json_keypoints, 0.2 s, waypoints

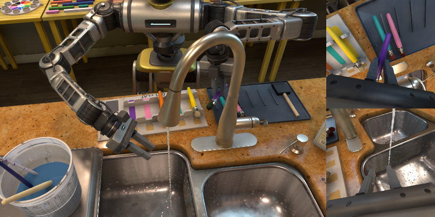R 566 -7 958, 18 79 -59, 98 -14 12, 30. L 349 214 1014, 15 13 -98, 40 90 18, 15. Base. Camera 1045 102 1626, -70 -8 -71, -8 100 -4
{"right": {"points": [544.2, -101.1, 1029.4, 541.6, -3.4, 955.4, 590.7, -10.4, 961.3]}, "left": {"points": [331.9, 199.2, 1132.2, 356.4, 230.1, 1017.5, 342.4, 198.5, 1011.3]}, "base": [0.0, 0.0, 0.000]}

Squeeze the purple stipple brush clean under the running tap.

{"right": {"points": [542.2, -101.3, 1029.8, 541.1, -3.7, 955.7, 590.0, -10.5, 962.8]}, "left": {"points": [340.9, 141.4, 1138.3, 378.2, 171.7, 1027.9, 365.3, 157.8, 1021.5]}, "base": [-0.2, 0.0, 0.000]}
